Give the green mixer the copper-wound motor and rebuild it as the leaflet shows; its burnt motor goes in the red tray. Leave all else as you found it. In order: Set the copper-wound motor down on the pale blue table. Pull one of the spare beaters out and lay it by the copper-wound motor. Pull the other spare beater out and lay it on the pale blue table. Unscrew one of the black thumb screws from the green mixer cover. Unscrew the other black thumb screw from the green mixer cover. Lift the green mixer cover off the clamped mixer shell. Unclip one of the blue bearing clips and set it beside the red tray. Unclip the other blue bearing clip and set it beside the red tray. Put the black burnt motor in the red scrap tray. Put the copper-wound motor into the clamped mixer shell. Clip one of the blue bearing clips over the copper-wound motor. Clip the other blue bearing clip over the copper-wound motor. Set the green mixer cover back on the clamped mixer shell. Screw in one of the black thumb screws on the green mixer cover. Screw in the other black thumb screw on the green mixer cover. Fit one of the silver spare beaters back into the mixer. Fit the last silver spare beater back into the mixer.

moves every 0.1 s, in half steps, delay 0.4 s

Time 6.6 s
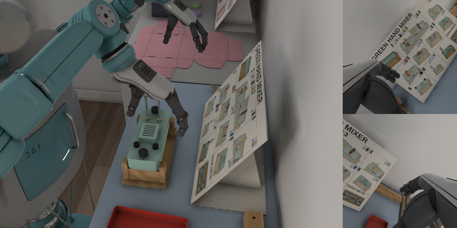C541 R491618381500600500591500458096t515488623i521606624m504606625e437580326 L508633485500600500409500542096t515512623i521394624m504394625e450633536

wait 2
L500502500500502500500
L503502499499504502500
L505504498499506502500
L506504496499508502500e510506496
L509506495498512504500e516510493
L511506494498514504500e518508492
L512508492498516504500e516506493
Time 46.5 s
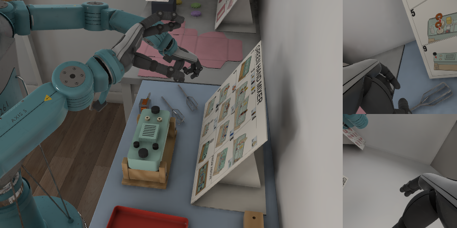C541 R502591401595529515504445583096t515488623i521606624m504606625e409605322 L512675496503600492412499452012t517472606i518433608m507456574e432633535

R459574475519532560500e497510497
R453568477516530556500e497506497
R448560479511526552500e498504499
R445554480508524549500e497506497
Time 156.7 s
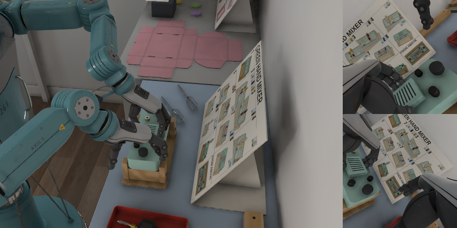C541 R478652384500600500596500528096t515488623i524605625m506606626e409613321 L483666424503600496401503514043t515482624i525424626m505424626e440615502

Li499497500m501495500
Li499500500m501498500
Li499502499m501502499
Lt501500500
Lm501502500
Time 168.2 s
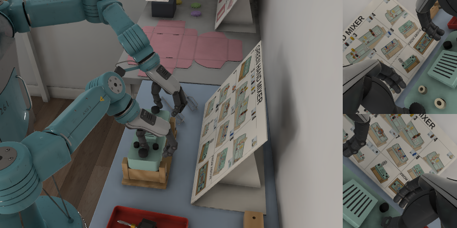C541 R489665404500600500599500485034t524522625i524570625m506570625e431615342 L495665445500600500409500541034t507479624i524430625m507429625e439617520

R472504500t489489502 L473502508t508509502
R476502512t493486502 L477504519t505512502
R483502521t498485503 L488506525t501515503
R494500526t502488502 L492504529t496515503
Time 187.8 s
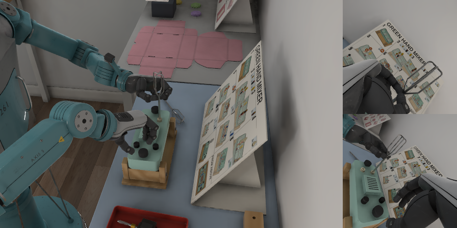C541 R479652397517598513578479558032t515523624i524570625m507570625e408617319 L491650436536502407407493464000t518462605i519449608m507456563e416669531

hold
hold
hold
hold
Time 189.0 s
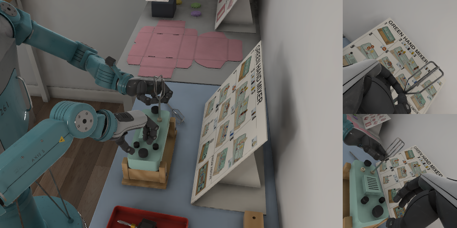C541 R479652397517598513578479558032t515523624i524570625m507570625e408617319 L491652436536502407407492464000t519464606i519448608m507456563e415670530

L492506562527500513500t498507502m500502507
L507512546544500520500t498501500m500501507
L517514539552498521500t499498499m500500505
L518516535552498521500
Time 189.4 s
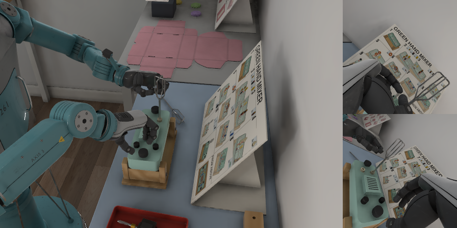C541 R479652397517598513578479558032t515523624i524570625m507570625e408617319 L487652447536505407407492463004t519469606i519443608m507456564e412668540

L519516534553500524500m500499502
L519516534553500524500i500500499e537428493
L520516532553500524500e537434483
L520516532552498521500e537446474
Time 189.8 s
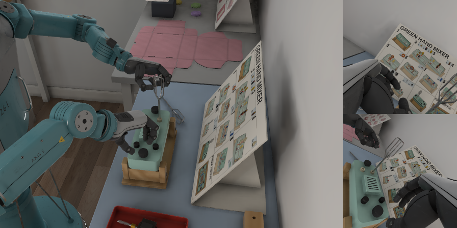C541 R479652397517598513578479558032t515523624i524570625m507570625e408617319 L489656457535537414409492460011t517472606i517435608m507457573e415652551

L518518529552498521500e538452466
L518520529553498524500
L520518530553500524500
L518522529552500521500
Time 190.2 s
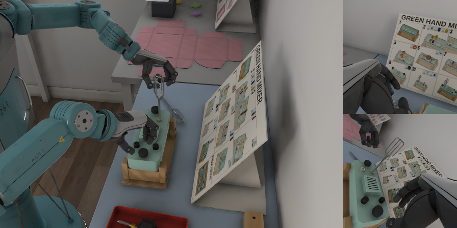C541 R479652397517598513578479558032t515523624i524570625m507570625e408617319 L493661465526572435410493456011t517471606i517434608m507456574e422638550

L517540526548498520500
L517560522541498517500
L512564513524500510500
L504552506509500504500
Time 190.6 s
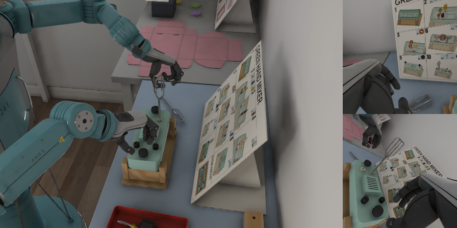C541 R479652397517598513578479558032t515523624i524570625m507570625e408617319 L496666473513594468411496454011t517471606i517434607m507456574e430628541

L499530502
hold
hold
hold
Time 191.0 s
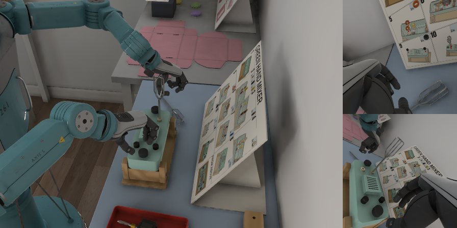C541 R479652397517598513578479558032t515523624i524570625m507570625e408617319 L499678478503600491412498453011t517471606i517434607m507456574e435628532

L499518502500496500500e502502496
L497538501500494500500e500512494
L498548499500494500500e499520491
L497548501500494500500
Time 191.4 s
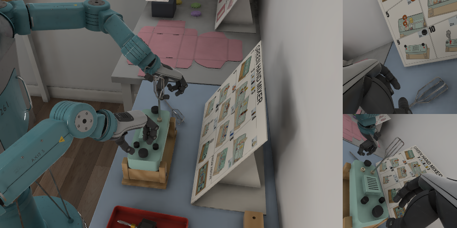C541 R479652397517598513578479558032t515523624i524570625m507570625e408617319 L499680478503600492412498452011t517471606i517434607m507456574e435630532

L497542501
L500534500
L500520500
hold
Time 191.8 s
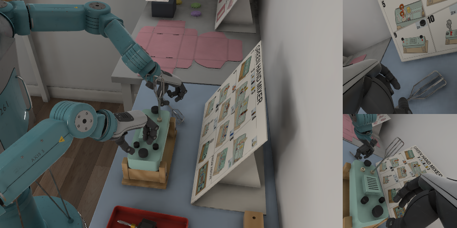C541 R479652397517598513578479558032t515523624i524570625m507570625e408617319 L498688478503600492414498449011t517471606i517434607m507456574e434632531

hold
Lt500497500i500502500
Lt500495500i500505500
hold
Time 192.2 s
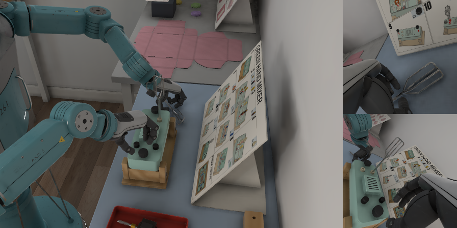C541 R479652397517598513578479558032t515523624i524570625m507570625e408617319 L498693478503600492414498448011t517471606i517434607m507456574e434636530

Li500505500
Li500505500
Lt500499500i500505500
Lt500498500i500505500
Lt500497500i500505500
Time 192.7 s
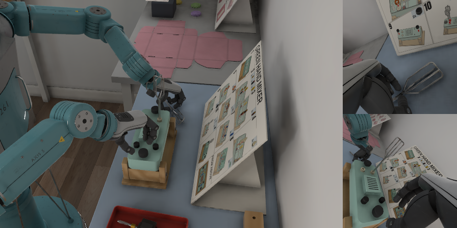C541 R479652397517598513578479558032t515523624i524570625m507570625e408617319 L498693478503600492414498448004t517467606i518439608m507456574e434636530

Lt500497500i501505500
Lt500497500
Lt501499498i501503498
Lt501492495i501508494m500500497
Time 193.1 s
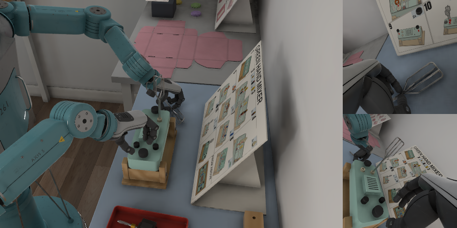C541 R479652397517598513578479558032t515523624i524570625m507570625e408617319 L498693478503600492414498448000t517465606i519445608m507456574e434636530

Lt502486491i503514490
Lt502484490i503514489m500500497
Lt502484491i504516489m500500497
Lm500500497
Lm500500497
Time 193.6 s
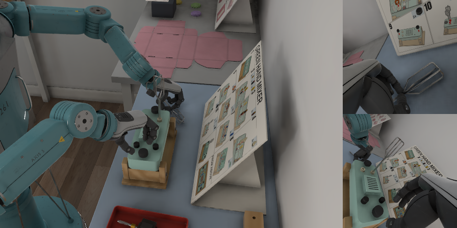C541 R479652397517598513578479558032t515523624i524570625m507570625e408617319 L498693478503600492414498448000t518463606i519448608m507456573e434636530

Lm500500497
hold
L500496500m500500497
L500474500
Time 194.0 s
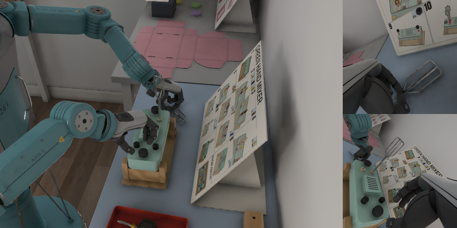C541 R479652397517598513578479558032t515523624i524570625m507570625e408617319 L498693478503600492414498448000t518462605i519448608m507456569e434636530

L500446500m500500497
L496420494493500497500
L488406487483500493500e495462528
L479410478469500485500e485472543
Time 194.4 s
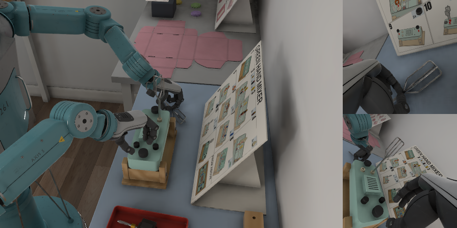C541 R479652397517598513578479558032t515523624i524570625m507570625e408617319 L498693478503600492414498448000t518462605i519448608m507456566e434636530

L468424472456502480500e474494554
L464438466450502480500e469510556
L463446463448502479500e468516552
L466450462446502478500
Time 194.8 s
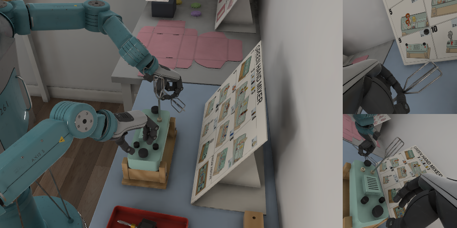C541 R479652397517598513578479558032t515523624i524570625m507570625e408617319 L497678477506599486414498448000t518462605i519448608m507456563e434630533

L465450464446502478500
L465450464446502478500
L464452462448502479500
L465452460448502479500
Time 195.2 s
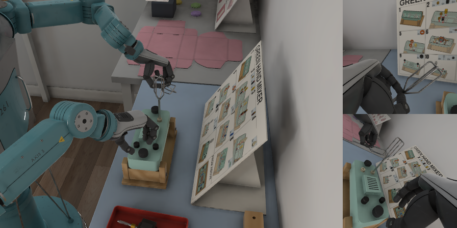C541 R479652397517598513578479558032t515523624i524570625m507570625e408617319 L490663469520586454413494451000t518462605i519448608m507456563e428630544

L469454459448502479500
L478464452449502477500e486558488
L491476442451502478500e494568467
L509494430456502482500e498584441
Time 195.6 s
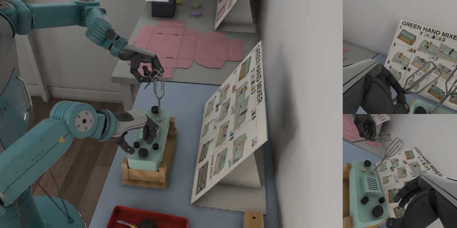C541 R479652397517598513578479558032t515523624i524570625m507570625e408617319 L483651460531558425411489455000t518462605i519448608m507456563e421638551

L522508429463502485500e492600419
L519522447476500490500e479592429
L511528472487498495500e475570451
L505520489
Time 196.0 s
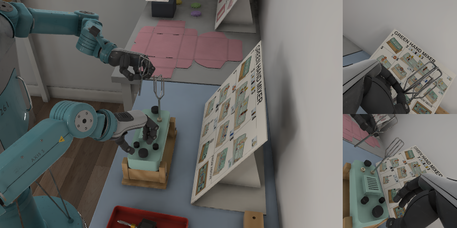C541 R479652397517598513578479558032t515523624i524570625m507570625e408617319 L479642449536522409409488461000t518462605i519448608m507456563e418650549

hold
hold
hold
L500502500500500496500
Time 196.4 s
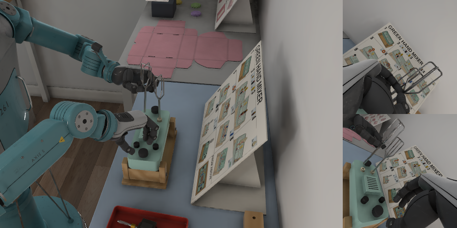C541 R479652397517598513578479558032t515523624i524570625m507570625e408617319 L482644438536501407407488464000t518462605i519448608m507456563e415667535

L499502502500500489500
L499502502500500489500t502485491i504516487m500499500
L500502500499500491500
L498502499500500494500
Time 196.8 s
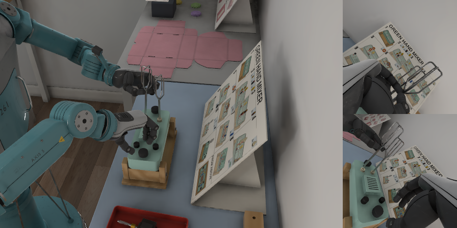C541 R479652397517598513578479558032t515523624i524570625m507570625e408617319 L482645437536500407408488464000t518462605i519448608m507456563e414669534

hold
hold
hold
L500504500497500501500
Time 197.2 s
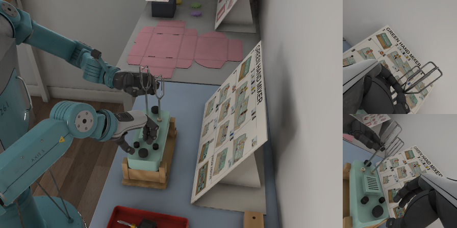C541 R479652397517598513578479558032t515523624i524570625m507570625e408617319 L482646437536498407407495464000t518462605i519448608m507455563e412671534

L500508500495500502500e487518490
L500512500496500500500e481522488
L500516500e483520489
Le490512494
L502504501
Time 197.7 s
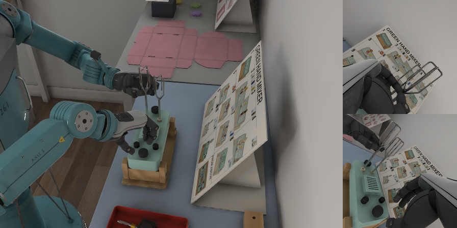C541 R479652397517598513578479558032t515523624i524570625m507570625e408617319 L482646438536497407407495464000t518462605i519448608m507455563e412672534

hold
hold
L500508500
L500514500
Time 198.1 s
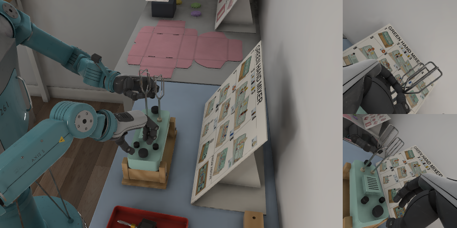C541 R479652397517598513578479558032t515523624i524570625m507570625e408617319 L482648438536495407407494464000t518462605i519448608m507455563e408676532

L500518500
L500520500
L500518500
L502522501
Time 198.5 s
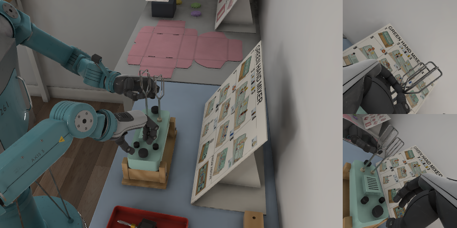C541 R479652397517598513578479558032t515523624i524570625m507570625e408617319 L482649438536495407407494464000t518462605i519448608m507455563e408676531

L502524501
L502524501
hold
Lt501485492
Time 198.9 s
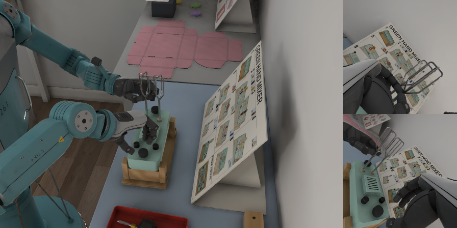C541 R479652397517598513578479558032t515523624i524570625m507570625e408617319 L482651437536495407407495464000t518462605i519448608m507455563e407677531

hold
hold
R497492492 L502510501t500492497i502509494
R492484484 L502506501t500500499i500501500
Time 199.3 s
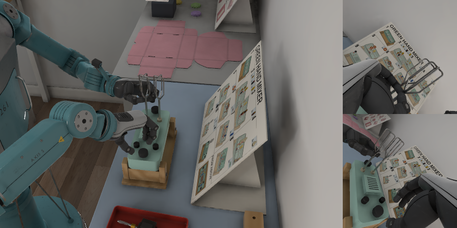C541 R479652397517598513578479558032t515523624i524570625m507570625e408617319 L482652437536495407407495464000t519462605i519448608m507455563e406678531

R489480478 L502502501t500501500i500499500
R489480478 L500498504t500502500i500498500
R488478476 L494496521t500502500i500498500
R485474474 L486498540t500503500i500497500
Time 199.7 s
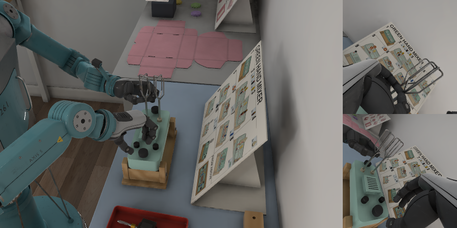C541 R478651396517598513578479558032t515523624i524570625m507570625e407617319 L482652437536495407407495464000t519463606i519448608m507455563e406678531

R482472471 L477502557t499508501i498489499m500501505e470486557
R480470468 L477500568t498513501i498485499m500501506e459486563
R482472471 L484490576t498515502i498483500m499500506e457482563
R483476472 L493482581i499489500m499500506e465470566
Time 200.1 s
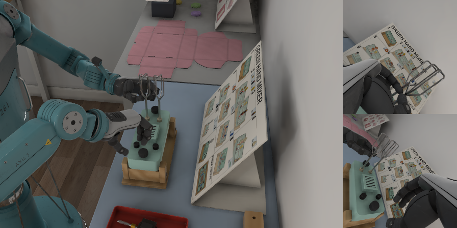C541 R476646391517598513578479558032t515523624i524570625m507570625e403616316 L481652440536496407407494464000t519465606i519446608m507455563e405678532

R487480478 L503474583t499503500m500500505
R490484483 L508472581
R492484484 L507474563t500499499
R492486484 L504482545m500500501e482478527
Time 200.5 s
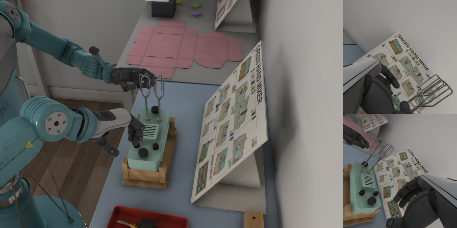C541 R471640385517598513578479558032t515523624i524570625m507570625e397615314 L477651455536496407407494464022t517480607i517429608m506456569e398675545

R496492490 L502490522e487494510
L501498507
hold
hold
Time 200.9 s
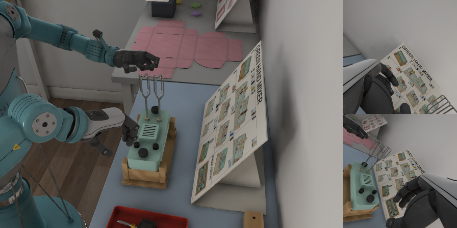C541 R469636381517598513578479559032t515523624i524570625m507570625e393615312 L478645470536496407407494464025t516481607i517425608m507456574e393665558

R500500500
hold
hold
hold
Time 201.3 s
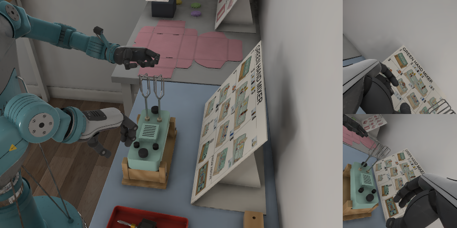C541 R469636380517598513578479558032t515523624i524570625m507570625e392615312 L478645472536496407407494464025t517481607i517425608m506456574e391664559

hold
hold
hold
hold
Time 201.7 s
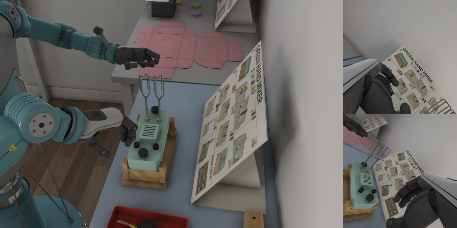C541 R469636380517598513578479558032t515523624i524570625m507570625e392615312 L478645472536496407407494464025t517481607i517425608m506456574e391664559

hold
hold
hold
hold
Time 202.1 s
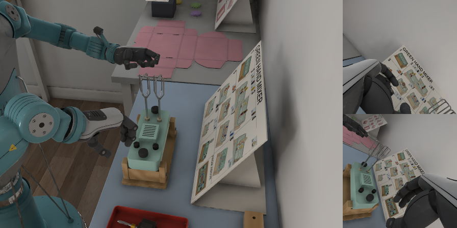C541 R469636380517598513578479558032t515523624i524570625m507570625e392615312 L478645472536496407407494464025t517481607i517425608m506456574e391664559

done
